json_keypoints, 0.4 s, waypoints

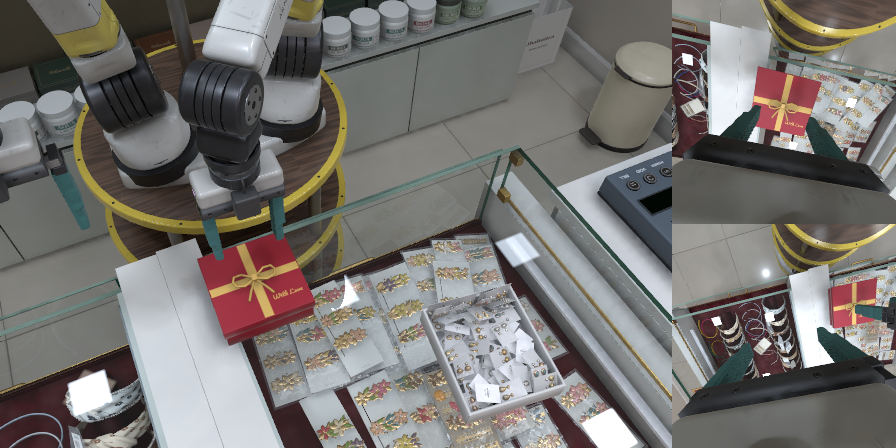R 469 -319 290, 0 0 -100, 0 100 0, 110. L 478 -70 146, 1 0 -100, 3 100 0, 79. Camera 1000 -177 861, -55 26 -79, 42 91 0
{"right": {"points": [469.5, -319.2, 409.9, 469.3, -384.1, 289.9, 469.2, -254.1, 289.9]}, "left": {"points": [477.2, -69.6, 266.4, 479.3, -20.8, 146.2, 476.8, -119.6, 146.6]}}

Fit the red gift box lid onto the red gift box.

{"right": {"points": [469.1, -319.0, 410.0, 469.0, -384.0, 290.0, 468.9, -254.0, 290.0]}, "left": {"points": [442.1, -64.8, 298.8, 443.6, -15.6, 178.8, 441.0, -114.3, 178.9]}}
